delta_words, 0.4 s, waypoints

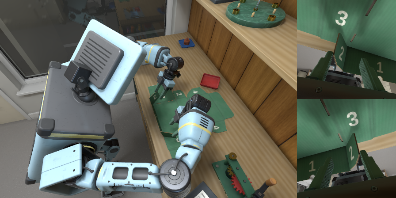R 94 734 408, -45 89 -4, 14 3 -99, 55. L 31 735 645, -42 89 -20, 39 -3 -92, 55. Base. Camera 816, -3 77 64, 100 4 0

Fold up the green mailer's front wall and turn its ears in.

R right 11 up 18 near 40 tipaway 6 cw 30 tipleft 6 L left 11 up 19 away 40 tipnear 8 ccw 30 tipleft 2 B500500500
